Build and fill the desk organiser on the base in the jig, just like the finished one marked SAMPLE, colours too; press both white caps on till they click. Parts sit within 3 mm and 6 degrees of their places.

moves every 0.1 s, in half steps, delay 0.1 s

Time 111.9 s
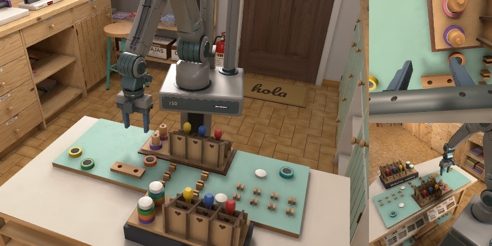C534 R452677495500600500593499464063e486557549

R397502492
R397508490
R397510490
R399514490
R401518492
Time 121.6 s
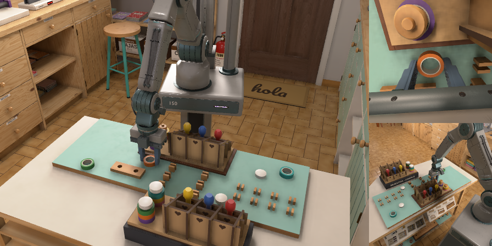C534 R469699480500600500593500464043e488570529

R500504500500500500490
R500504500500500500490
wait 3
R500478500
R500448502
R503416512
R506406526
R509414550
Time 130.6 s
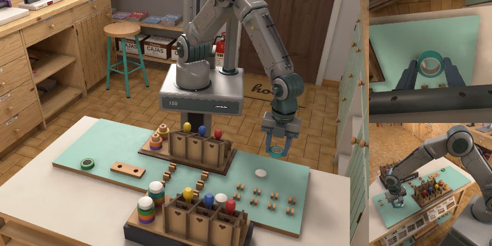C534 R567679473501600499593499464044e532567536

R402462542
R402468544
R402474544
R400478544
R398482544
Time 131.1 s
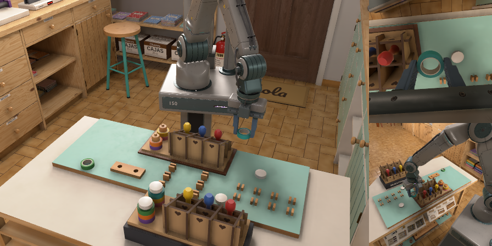C534 R541671485501600499593499464044e518555549

R398486544
R398490544
R398492544
R398494544
R398496544
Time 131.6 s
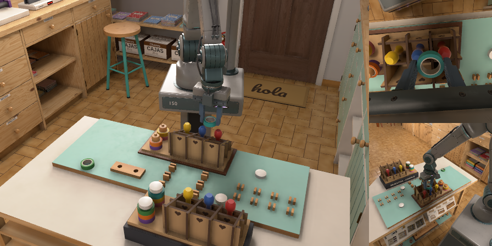C534 R514668496501600499593499464044e508549562

R398500544
R398504544
R398508544502500502500
R400516544
R406524540
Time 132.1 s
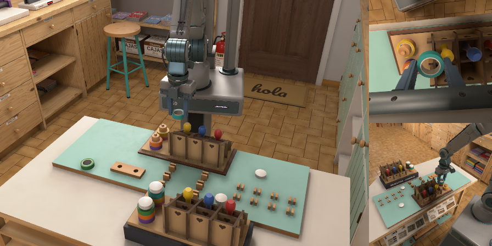C534 R488670508500600500593500464044e502548568

R436536528
R469544514
R490532505
hold
hold
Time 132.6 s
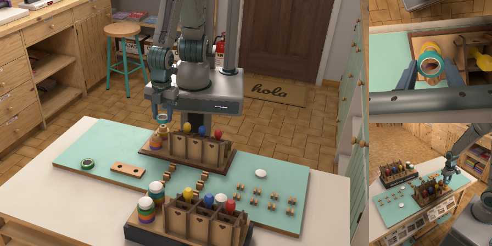C534 R478677512500600500593500464044e498549563

hold
R500516498
R500530498
R502532498
R502526500
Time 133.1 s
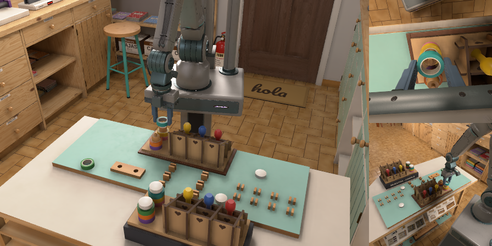C534 R479682512500600500593500464044e497551559

R500522500
R498522500
R500520498
R500518500
R500510500
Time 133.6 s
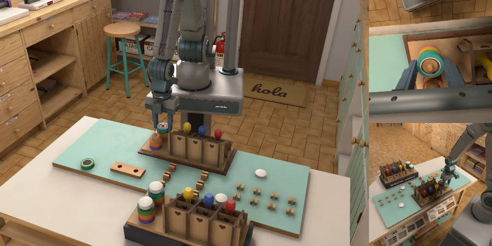C534 R479688512500600500593500464044e496553554

hold
hold
R500502500500500500512
hold
hold
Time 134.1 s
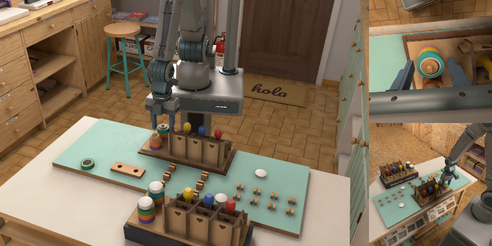C534 R479688512500600500593500464056e496553553

hold
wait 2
R498474500
R490450497
R463444478
R431456460500500500507
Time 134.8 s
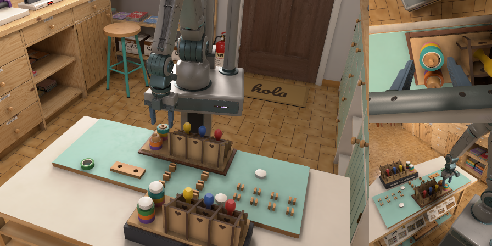C534 R476680510500600499593500464056e496551559

R413474447
R411486447
R411494445
R409500445
R407504445
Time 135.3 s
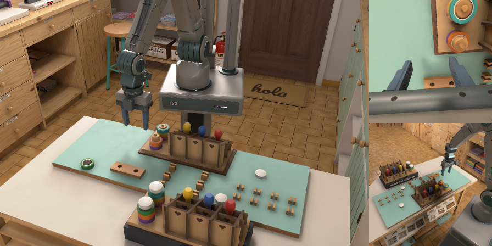C534 R452676496500600500593500464063e487556549

R409508445
R409514445
R411520445
R411526447
R417532451
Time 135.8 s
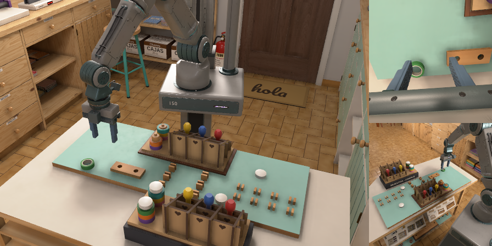C534 R428681481501600500593499464063e473569536

R433534460
R452532469
R475518483
hold
hold
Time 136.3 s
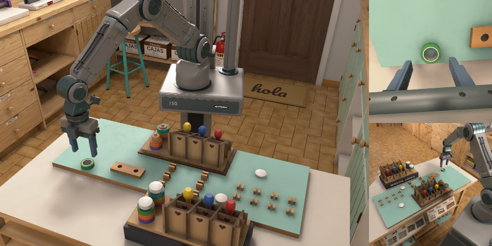C534 R417687475500600500593499464063e465579530

hold
R502524500
R502546500
R502556500
R500550500
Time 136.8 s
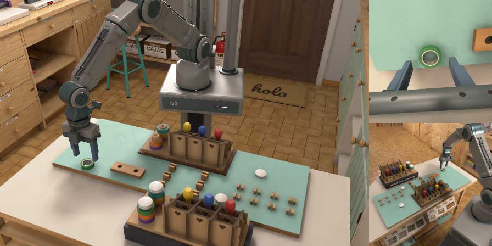C534 R417694475500600500593500464063e464582528

R500534502
R500520502
hold
R500502500
R500500500500500500460
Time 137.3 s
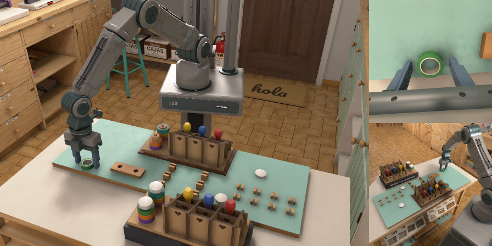C534 R417700475500600499593500464063e463585527

R500500500500500500460
R500502500500500500460
R500502500500500500490
R500500500500500500490
R500500500500500500490
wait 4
R502474502
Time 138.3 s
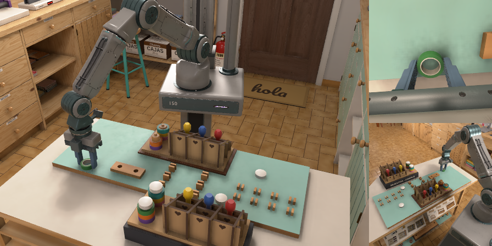C534 R417700475500600499593500464044e463585527

R510446505
R535428514
R560430524
R580442531
R590456537
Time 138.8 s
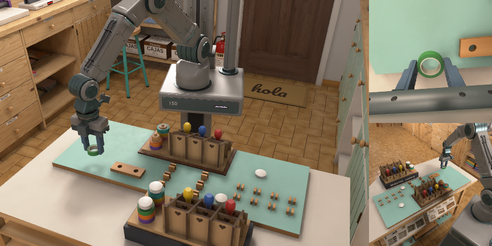C534 R428684480500600499593500464044e472571534

R596470538
R598478538
R599484540
R599488540
R601492540
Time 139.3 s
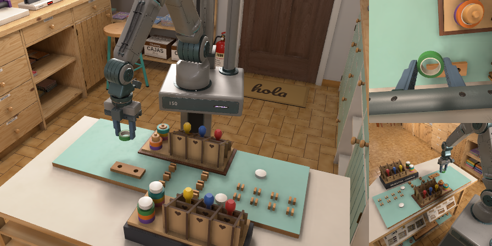C534 R454678490500600499593500464044e487558545

R598494538
R582496531
R560500524
R531502514
R510500503
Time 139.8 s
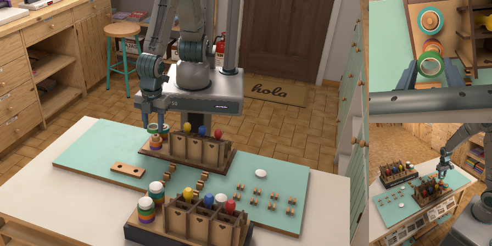C534 R473677497500600499593500464044e496553553

hold
hold
R500514500
R500530502
R500532500
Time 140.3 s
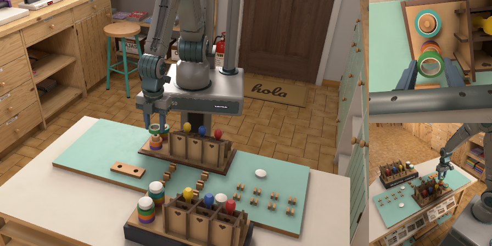C534 R473680497500600500593500464044e495554551

R500526500
R500522500
R500524500
R500522500
R500516500
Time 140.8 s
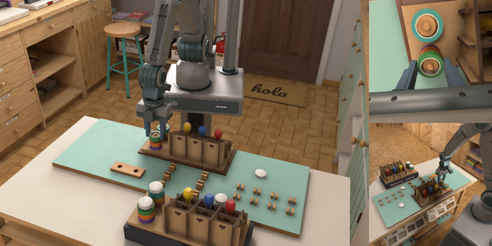C534 R473687497500600500593500464044e494557546

R500510500
R500504500
hold
hold
R500502500500500500512
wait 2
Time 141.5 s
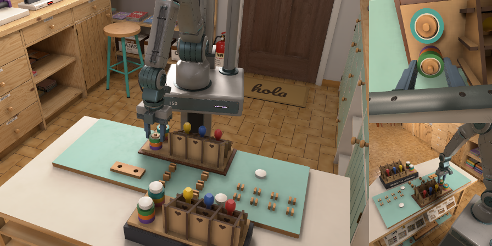C534 R473688497500600500593500464056e493557545

hold
hold
hold
R500474500
R502444500
R510416497
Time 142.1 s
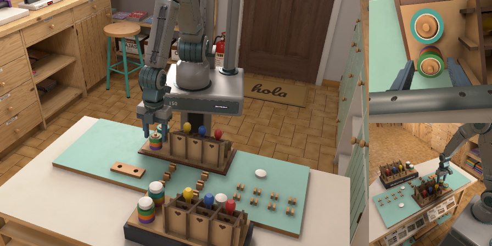C534 R473685497500600500593500464056e495555549

R524408493
R551420481
R576440471
R594460466
R598474464
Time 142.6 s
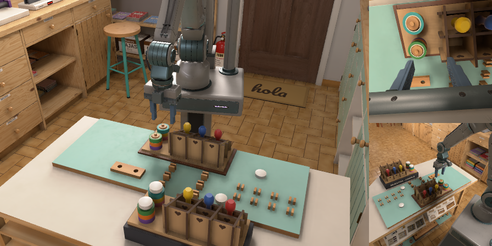C534 R486665493500600500593500464056e502550560

R602486462
R602494462
R604500462
R602506462
R602514462
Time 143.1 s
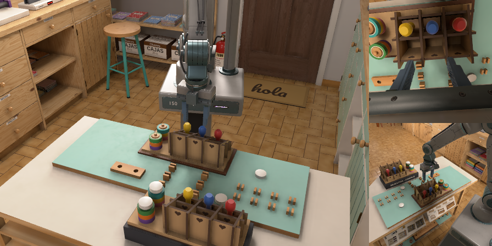C534 R513662483500600500593500464056e510553553

R602520464
R600526464
R598532464
R596542464
R592548466
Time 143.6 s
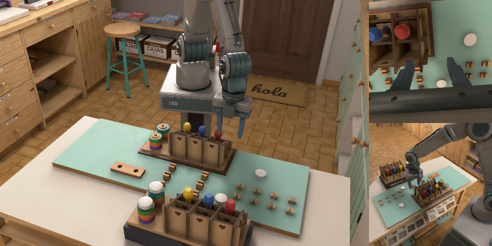C534 R539669473500600500593500464056e520560541

R586558469
R578564471
R561562478
R541550486
R520528493498500498500
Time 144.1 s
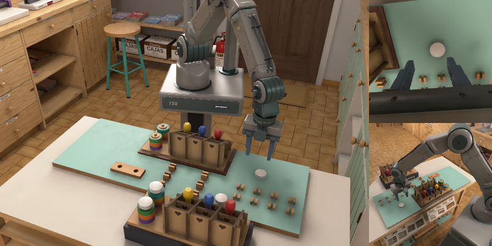C534 R559685466500600501593500464056e532572529

hold
hold
hold
R498522500
R498546500
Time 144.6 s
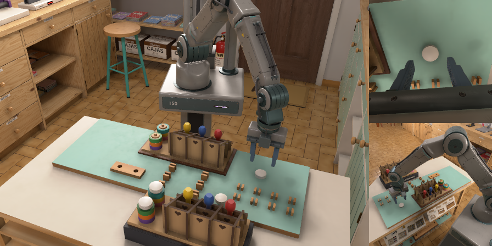C534 R560687465501600500593499464056e532574528

R498558500
R500550498
R500534500
R500518500500500500460
R500508500500500500460
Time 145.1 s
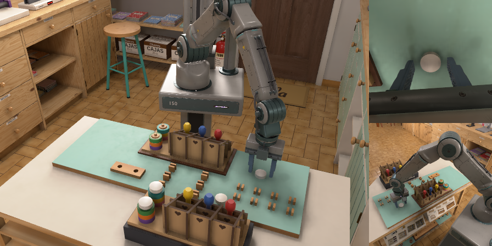C534 R560699465501600500593499464056e534579524

R500504500500500500460
R500502500500500500490
R500500500500500500490
R500500500500500500490
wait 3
R500472500
R496442502
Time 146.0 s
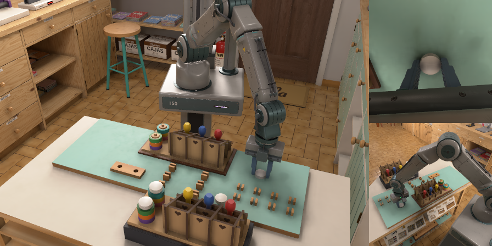C534 R560698465501600500593499464035e534578524

R479416513
R459410524
R438418536
R423432545
R413448549
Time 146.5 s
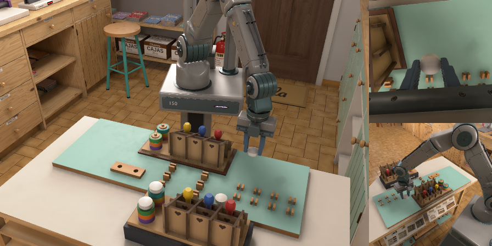C534 R548677472501600499593499464035e524563538

R407460552
R403470554
R401476556
R401482556
R401486556
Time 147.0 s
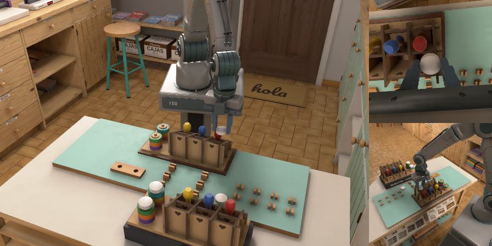C534 R523669487501600499593499464035e512553553

R401492556
R401494556
R401498556
R401502556
R401508556
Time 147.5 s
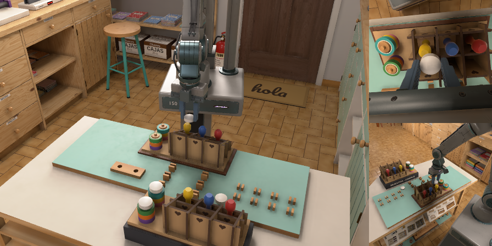C534 R497668501501600499593499464035e504548565

R405512554
R419514547
R440512534
R469508518
R490504507
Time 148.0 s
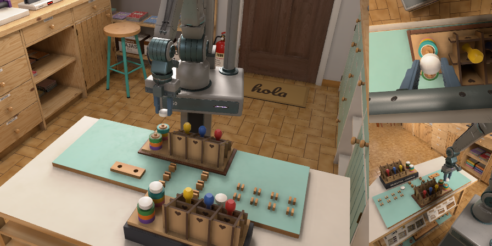C534 R479671512501600499593499464035e500547569

hold
hold
R498522498
R498544498
R500548498
R500538500
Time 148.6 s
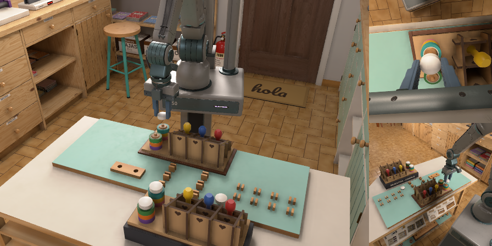C534 R478677512500600500593500464035e498549562

R500526502
R500518500
R500512498
R500510500
R500508500
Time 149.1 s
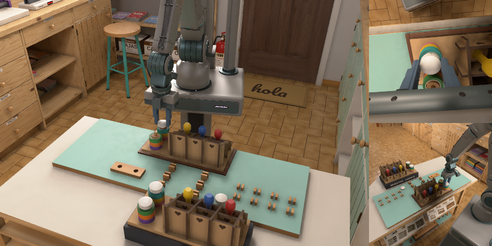C534 R478682512500600500593500464035e497551558

R500506500
hold
hold
R500510500
R500514500
R500516500
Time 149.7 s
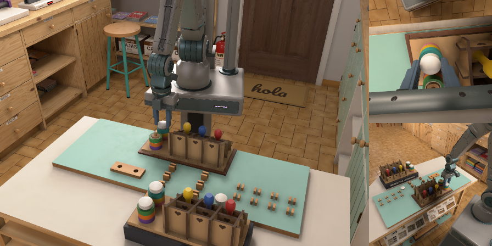C534 R478683512500600499593500464035e497551557

R500518498
R500518498
hold
hold
R500510500
R500502500502500500512
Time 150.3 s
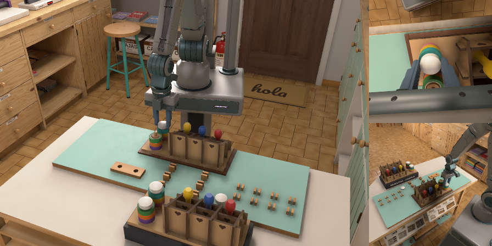C534 R478683512500600499593500464035e497551557

hold
R500502500500500500500
hold
hold
hold
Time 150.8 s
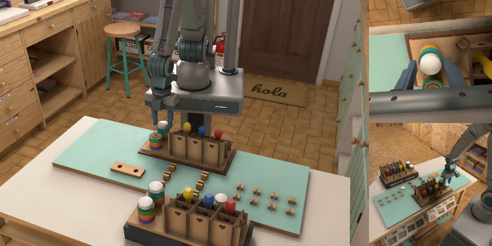C534 R478684512500600500593500464047e497551557

R500472498500502500500
R504448494500506500500
R520438471500508500500
R537446444500508500507
R549460423500506500500
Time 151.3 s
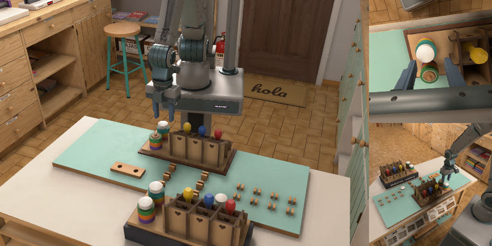C534 R482672505500600500591500460054e500549563

R555474417500506500500
R557486412500508500500
R557494412500508500500
R557498412500506500500
R557502412500506500500
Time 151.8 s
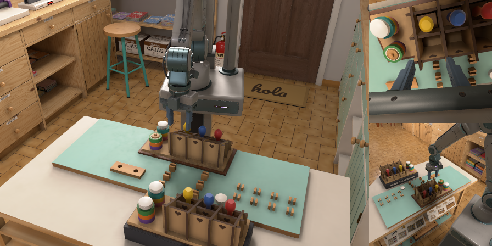C534 R497668483500600500589500454054e505554551

R557510410500506500500
R557514412498508498500
R555518413498508498500
R555522415498506500500
R555530415498506500500
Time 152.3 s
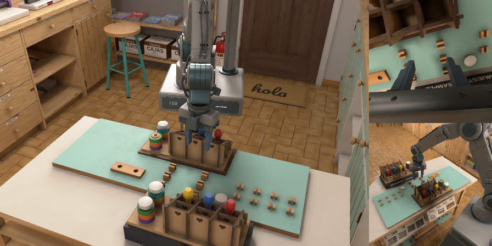C534 R512672460500600500586500448054e511565533

R555536417498508500500
R549544421500508500500
R548550427500506500500
R537550442498506500500
R526542460498506500500
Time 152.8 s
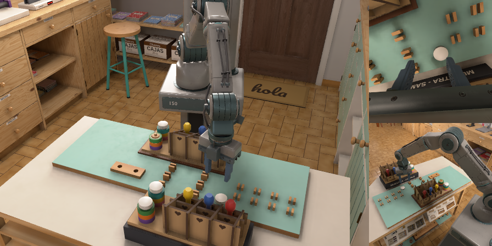C534 R525684440500600501582500443054e518582517

R511524481
R504508494498502498500
hold
R498498500
hold
